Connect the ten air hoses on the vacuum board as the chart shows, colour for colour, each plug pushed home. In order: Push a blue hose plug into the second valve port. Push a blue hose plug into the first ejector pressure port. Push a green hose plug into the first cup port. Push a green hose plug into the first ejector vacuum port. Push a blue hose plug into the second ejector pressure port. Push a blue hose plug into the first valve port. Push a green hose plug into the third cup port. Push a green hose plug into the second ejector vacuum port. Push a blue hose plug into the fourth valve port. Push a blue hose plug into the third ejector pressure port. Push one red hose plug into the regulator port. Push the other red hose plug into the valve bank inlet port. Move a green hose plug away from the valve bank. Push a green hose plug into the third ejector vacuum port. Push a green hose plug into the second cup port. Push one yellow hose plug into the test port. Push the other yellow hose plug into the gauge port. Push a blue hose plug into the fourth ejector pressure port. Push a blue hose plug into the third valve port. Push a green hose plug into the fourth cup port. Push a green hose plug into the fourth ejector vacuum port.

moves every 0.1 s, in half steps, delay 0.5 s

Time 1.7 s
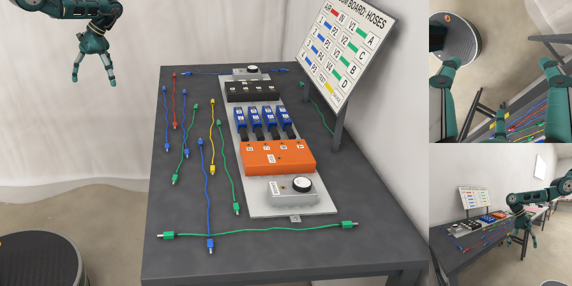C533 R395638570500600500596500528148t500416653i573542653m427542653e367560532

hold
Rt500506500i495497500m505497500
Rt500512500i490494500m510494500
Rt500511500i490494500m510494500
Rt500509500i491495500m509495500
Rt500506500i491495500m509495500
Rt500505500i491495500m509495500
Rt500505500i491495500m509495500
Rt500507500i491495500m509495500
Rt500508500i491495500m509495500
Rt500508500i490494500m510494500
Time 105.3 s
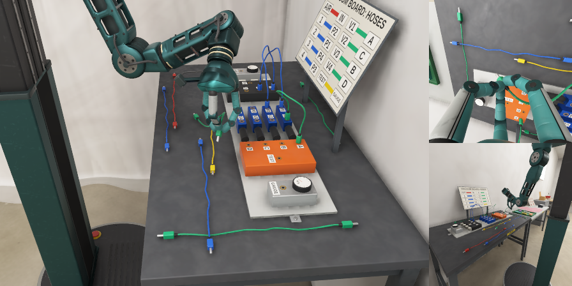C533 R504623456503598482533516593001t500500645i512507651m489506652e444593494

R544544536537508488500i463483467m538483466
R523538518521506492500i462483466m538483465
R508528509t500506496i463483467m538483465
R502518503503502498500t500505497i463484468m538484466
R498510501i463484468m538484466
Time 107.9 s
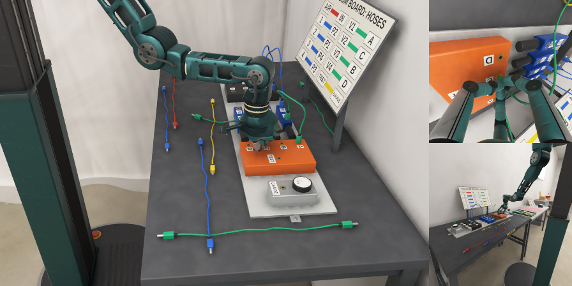C533 R533647478526580554534440573002t500499646i512507651m489506651e462582481

Rt500515488i464479468m536479466
Rt500511492i471483478m529483477
R500508504t500504498i489494494m511494494
R498498501500500500500t500499500i500500501m500500501
R498498501t500498500i501500500m499500500
R498496501t500499500i499499499m501499499
R498492501t500499500i499500499m501500499
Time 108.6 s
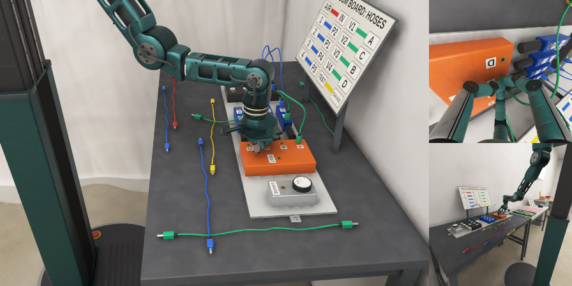C533 R533648478527580554534440572001t500500644i512507651m490506651e463582481

R500488500t500496501i502501499m498501499
R498480497i503502500m497501499
R495474492t500498500i502501499m499500498
R488462484499500498500t500492503i503502500m496502500
R478452481500502496500t500488505i502501501m497502501
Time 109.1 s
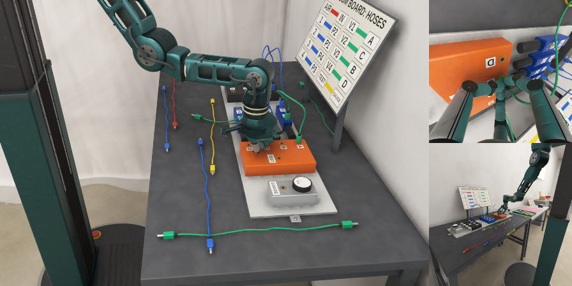C533 R532647477527580554534440572005t500499644i514508652m487507652e461583481

R451456486499504487500t500487506m497502502
R425464497495506477500t500490504i501501501m498501501
R401470515490508473500
R386474534489506471500t500497501
R388482540488504474500t500498501
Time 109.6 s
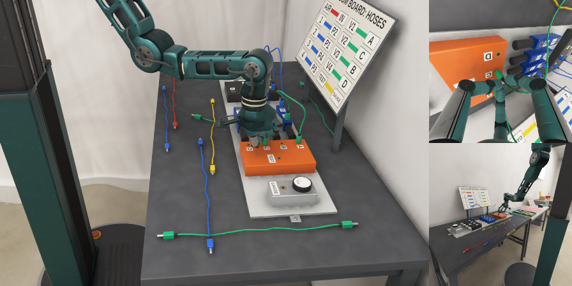C533 R531640475528580553533440573014t500492647i517510651m484509651e460584481

R400486539491504478500
R422488530491504482500
R443490522494504487500
R468494513497502492500
hold
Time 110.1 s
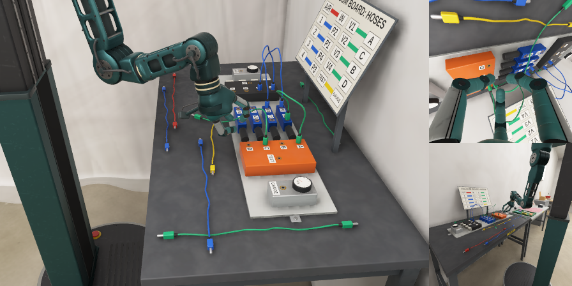C533 R508631478547576546524439576025t500480652i518511652m482511652e433596490

R498500501500500500500
hold
hold
B499500494
B497500482
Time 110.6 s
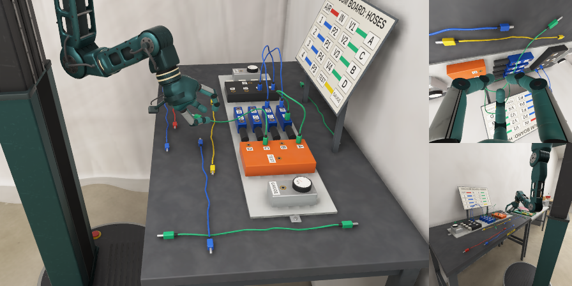C533 R493628484558572539519441579026t500479652i518511652m482511652e407597502

R499500498 B494500465
B492500450
R498500497 B490501438
B489501431
B489501429
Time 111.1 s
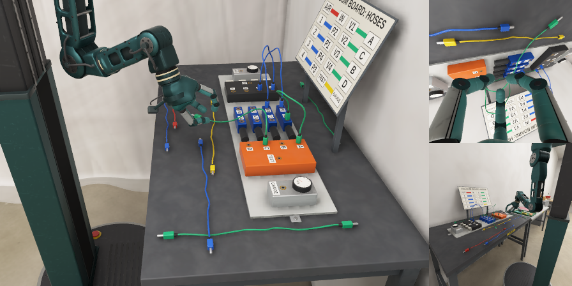C533 R492628483558572539520441578026t500479652i518511652m482511652e407597502

B490501432
B490501439
B492501449
B494500463
B497500480
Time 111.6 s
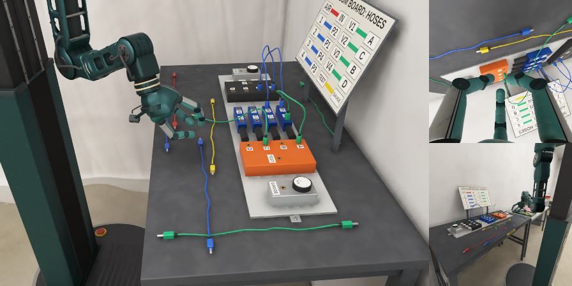C533 R483628462565572526536441573026t500479652i518511652m482511652e404597500

R503500501 B502500491
R504500502 B513500487
B527500473
B540499457
R508506495 B551498444
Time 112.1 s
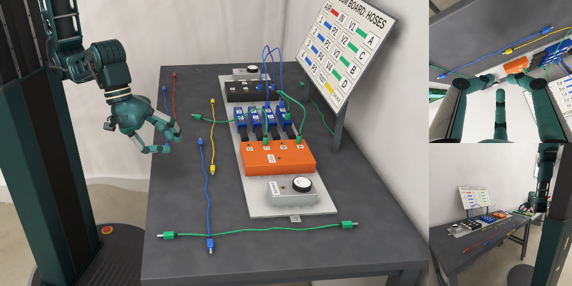C533 R470628447568572513549441564026t500479652i518511652m482511652e400597498

R506504494 B559497436
B562496433
B562496433
B559496437
B552497445
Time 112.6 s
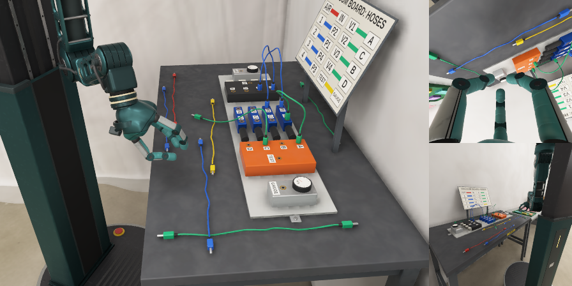C533 R477628436570572507555441560026t500479652i518511652m482511652e409597494

B542498456
B530499470
B516499484
hold
hold
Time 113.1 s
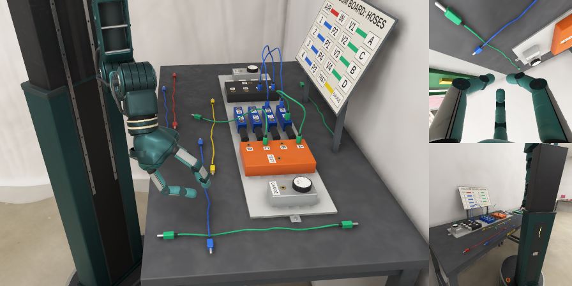C533 R490628403569572490568441545026t500479652i518511652m482511652e437597477

hold
R503500501
R505502497
hold
hold
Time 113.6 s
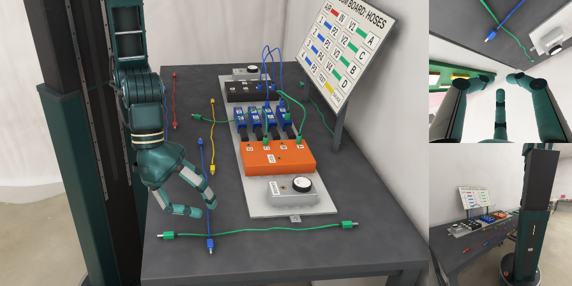C533 R493628391568572485571441539026t500479652i518511652m482511652e448597467

hold
R514488510505502497500
R533480519512504493500
R552488538521510492500
R565504558529514494500
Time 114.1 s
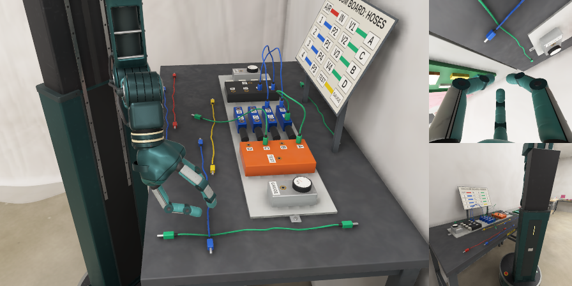C533 R493628392568572485571441539026t500479652i518511652m482511652e448597468

R569520580536520494500
R566534593538526497500
R560542604540528503500
R554544608539530506500
R546542611538532507500
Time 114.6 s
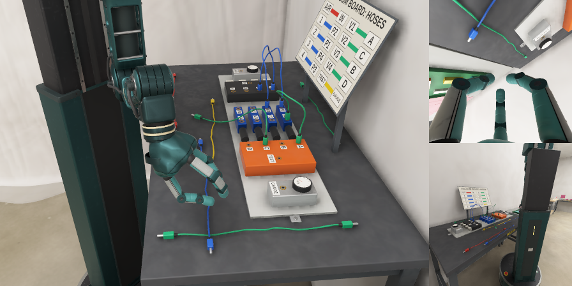C533 R501626398570570489570435529026t500479652i518511652m482511652e448597466

R537536616538534507500
R524528622538532512500
R512518625539530513500
R500508628537526514500
R487498626537522517500
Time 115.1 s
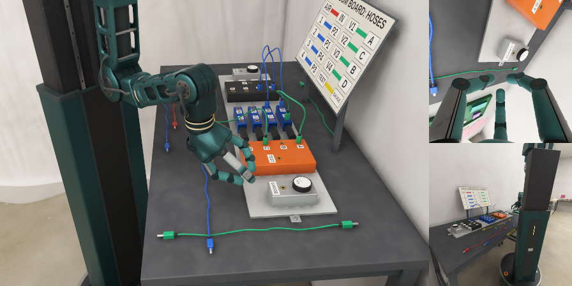C533 R517635424567574495573433488026t500479652i518511652m482511652e442597465

R475490622538516519500
R467484620538512523500
R457482616536506527500
R450484612535502533500
R444490611533498538500
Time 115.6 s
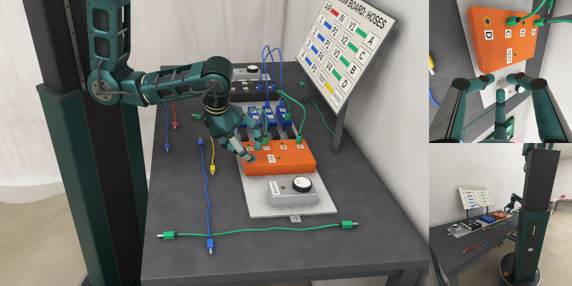C533 R520640456557582502571452448026t500479652i518511652m482511652e437597461

R442496610532494544500
R445506608530488555500
R453518605528486563500
R472530598524486565500
R488536590522486564500
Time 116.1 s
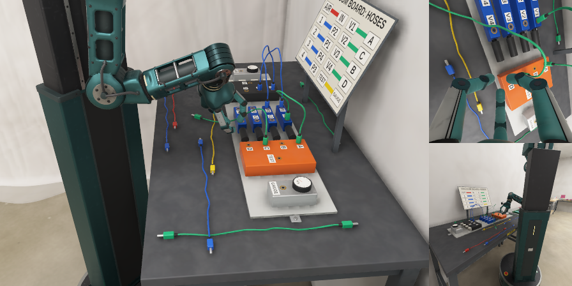C533 R509637488536590524573489433026t500479652i518511652m482511652e436596456

R498536579518490559500
R498534568513494551500
R496532557510496543500
R491528541505498530500
R487524525502498518500
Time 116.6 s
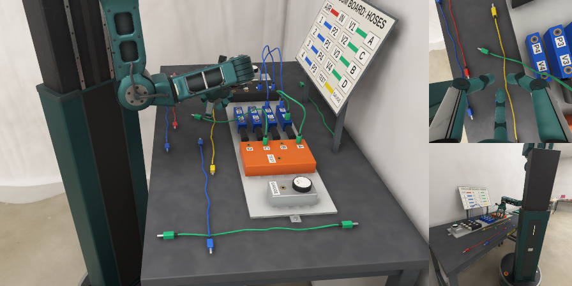C533 R495641515485588545571541443026t500479652i518511652m482511652e451598457

R488516510
R492510505499500503500
hold
R498502501
hold
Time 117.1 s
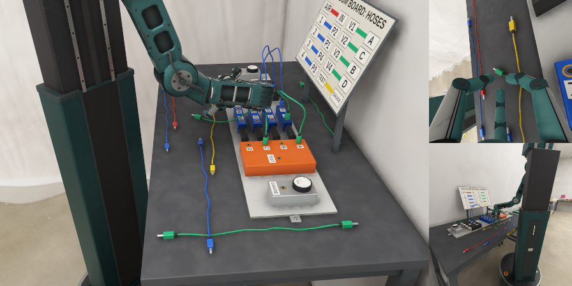C533 R492649531450571550552571451026t500479652i518511652m482511652e474594468

hold
R498502501t500501500
R493508507500496500500
R484516512500494500500
R478522518500492500500
R475524520501492502500
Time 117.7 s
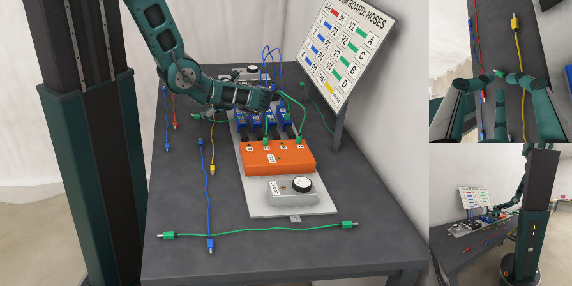C533 R491651532449570550550572451026t500479652i518511652m482511652e476593469

R479520520501492502500
R485514514500494500500t500503500i498499500m502499500
R493510507t500505500i497498500m504498500
R498508501t500505500
R500506500t500505500i496498500m504498500
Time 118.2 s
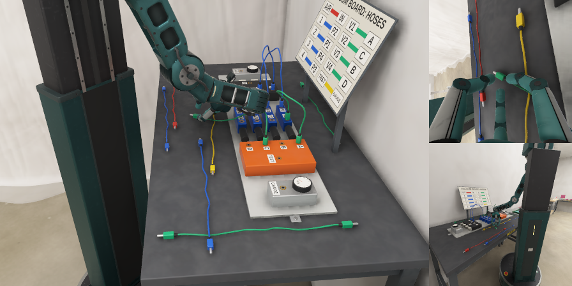C533 R487655535446570547552572454026t500480652i518511652m482511652e478592472

R502506499t500505500i496498500m504498500
Rt500505500m504498500
R500504500i497498501m503498501
R497504499t500503498i497498498m503498498
R497506499t500509494i488493492m513493492
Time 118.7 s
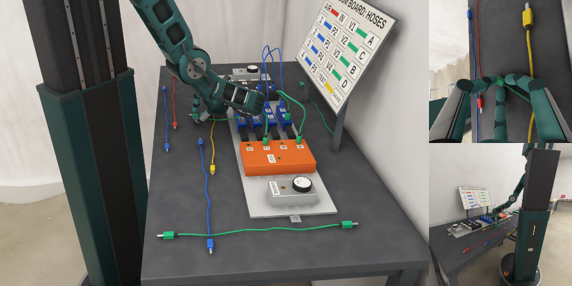C533 R484658537444569546553572456018t500484652i516509652m485509652e482590476

Rt500518490i477487485m523487484
Rt500519489i475485482m526485481
Ri474485481m526485480
Rt500513492i479488485m522487485
Rt500509495i484491490m517490489
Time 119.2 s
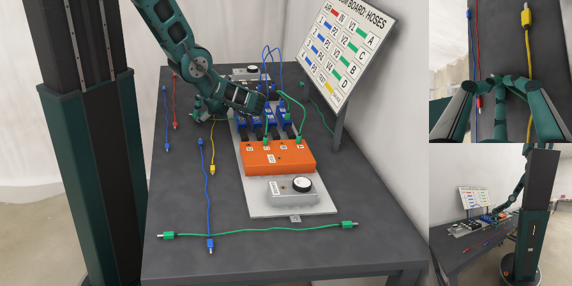C533 R484659537444569546553572456008t500491651i512507652m489507652e483589477

R497504499t500506497i487492492m514492492
R500502500500500500500t500501499i491495495m509495495
R500498500t500491502i500500499m500500499
Rt500485503i507504501m493504501
R500496500t500485503i510506503m490506502
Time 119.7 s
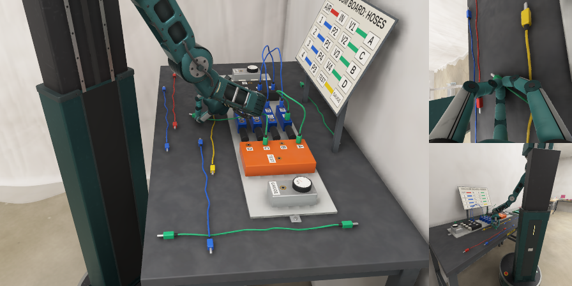C533 R485659537444569546553572456002t500495649i510506651m490506651e483589477

R500494500t500491502
R499492498t500497500i504502501m497502500
R504484495m499500500
R512474490
R522472482
R527474479
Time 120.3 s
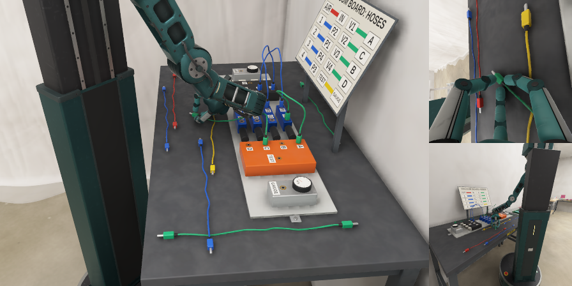C533 R485658537444569546553572456021t500481652i516509652m484509652e482590476

R523480481
R518488487
R509496492
hold
R500500500
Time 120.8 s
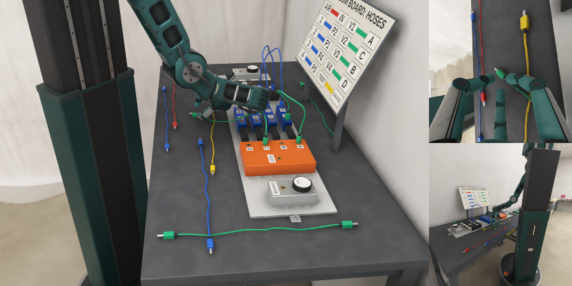C533 R488653534444569546553572456025t500479652i518510653m482510652e480591473

hold
hold
R502482499
R504460500500502500500
R508442495500510500500
R512434490500516500500
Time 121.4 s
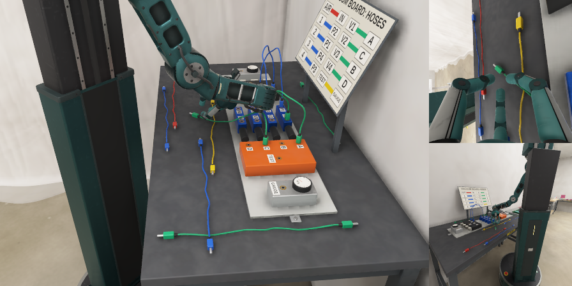C533 R491651532444569546553572456025t500479652i518510653m482510652e481591472

R511448491500516500500
R505472497501514502500
R501496502
R496512505
R496514505500500500500
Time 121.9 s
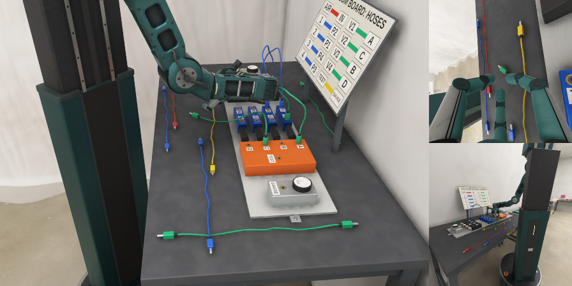C533 R493642531447569548552572454025t500479652i518510653m482510652e477593470

R497510502
R498506501
hold
hold
hold
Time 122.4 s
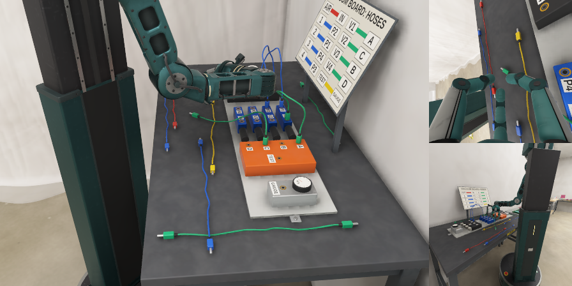C533 R493638531450569553547573450025t500479652i518510653m482510652e472595466

R484500512
R466502524
R455508533497500499500
R453514534
R464532525
R479550516
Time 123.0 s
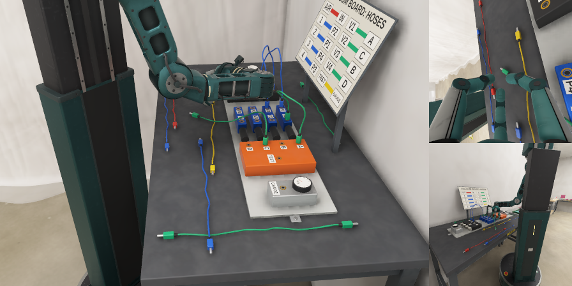C533 R493639531450569553547572450025t500479652i518510653m482510652e472595466

R493560507
R500560500
R503552498
R503542498t500502500i497499500m502499500
R499526498t500504500i496497500m504498500
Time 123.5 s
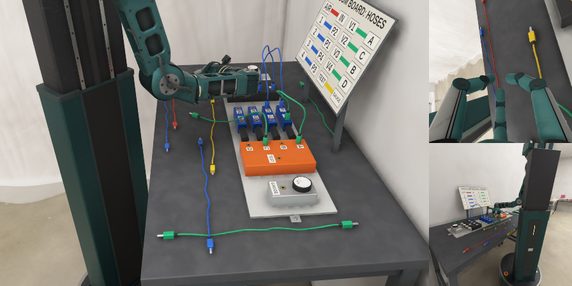C533 R483643539450570552548571449025t500479652i518510653m482510652e466596467

R500512500t500504500
R500506500t500504500i495497500m504498500
R500506500t500504500i496497500m504498500
R500506500t500504500i501500500m499500500
Rt500504500i501501500
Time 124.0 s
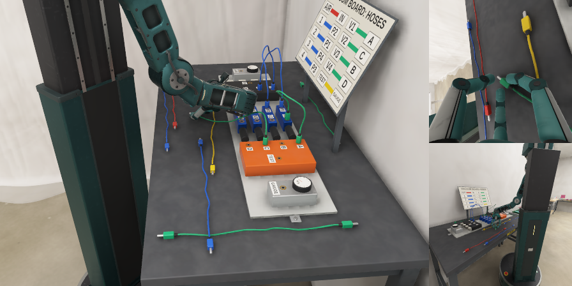C533 R482657539450569552547572449025t500480652i518510653m482510652e472594471

R500508500t500502499i495497498m504498498
Rt500511494i482490490m517490491
Rt500521486i470482477m530483478
Rt500527480i462478464m538478466
Rt500519486i463479465
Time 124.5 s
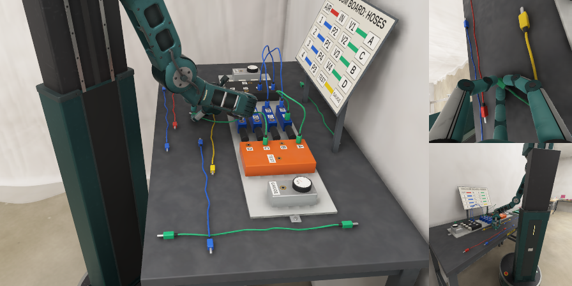C533 R482659539450569552548572449013t500486652i513507653m486508653e474593472

Ri463479464m538478465
R500504500t500516489i462479464
R503490498498500497500t500515490m538478464
R510472494497498492500t500514490i462479463
R529456479496498482500
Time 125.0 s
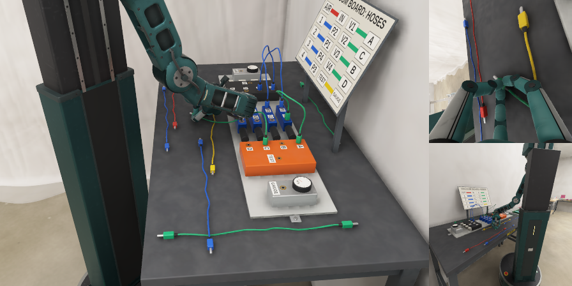C533 R482659539450569552548572449003t500497646i511506651m488507651e474593472

R549452462491496470500t500512491i462479463m538479464
R571456448487494456500t500512492i462479464m538479464
R590458444481490443500t500511492i462480464m538480464
R596446449476486435500i462480464m538480465
R596434461472486430500t500511493i462480464m539480464
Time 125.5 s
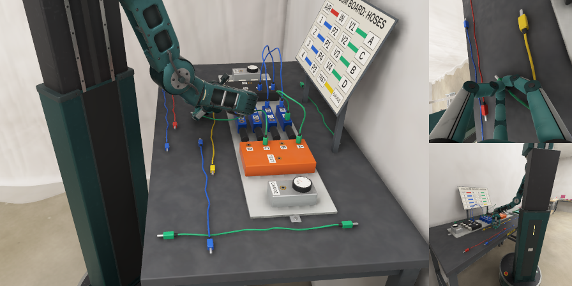C533 R484656539452571551550570449001t500500645i511506651m488507651e471594470

R594444462471488428500t500510493i461480464m539480464
R593464456467490429500i461481464m539480464
R588484459460484433500t500510494i461481464m539481465
R583498471453476440500i461481464m539481464
R575506491450472451500t500509494i461481464m539481464
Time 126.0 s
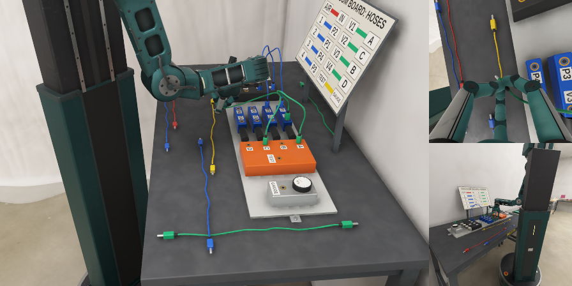C533 R504644526484591538577535447001t500500645i511506651m488507651e467596465

R561510507453472463500i461482464m538482465
R542518511465478475500t500508495i462483466m538483467
R524526508479486485500t500507496i462483466m538483467
R508524502490492492500i462483465m538482466
R502514499i462483465m539482465
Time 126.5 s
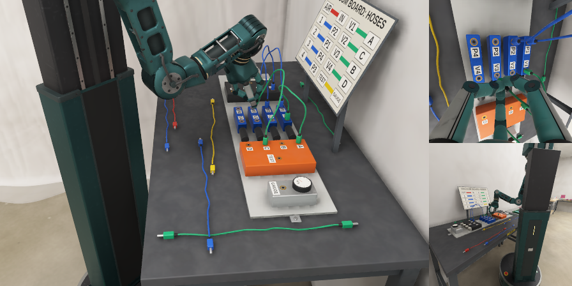C533 R529636515540591510585467459001t500500645i511506651m488507651e468595468

R499508498499500498500t500506496i462483466m538483466
R500506500t500506497i462484467m537484468
Rt500505497i462484467m537484468
Rt500505498i462483466m538483466
Rt500504498i462484466m538483466
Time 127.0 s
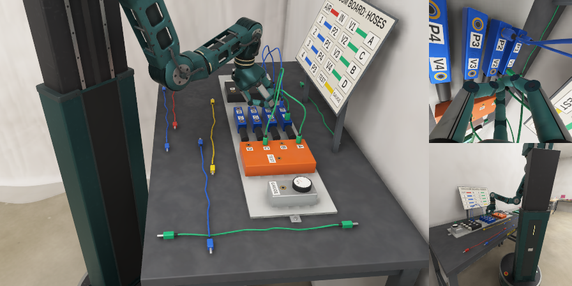C533 R540641516558581494580442485001t500500645i511506651m488507651e471594474

Ri462484466m538484466
R500500500502498499500t500504498i463485468m537484468
R502504499507494496500i463485468m537485468
R501510497510492494500t500503499i463485468m537485468
R498514497507494496500i463485468m537485468
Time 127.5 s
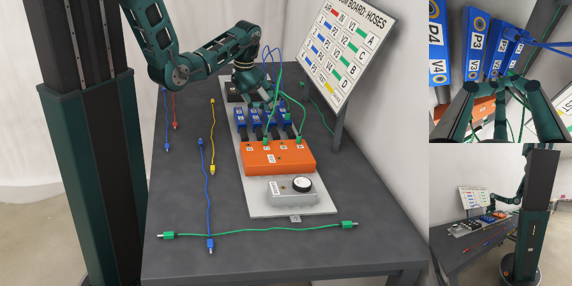C533 R540642516559581494580441486001t500500645i511506651m488507651e471594474

R499514498t500502499i463485468m537485468
R500516500t500502500i463485469m537485469
R502518499t500501500i463485469m537485469
R504520500i462485466m539484466
R506522499500500500500i462485467m538484466
